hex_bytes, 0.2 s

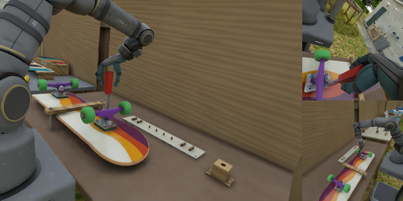R -140 142 653, 0 100 0, -100 0 -7, 39, tips 13 14 104, 18 65 105, 3 65 105. Base. Camera 377, 4 28 96, 99 -14 0

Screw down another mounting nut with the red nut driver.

8048017FE800800800870800800800800800800800800800800800800
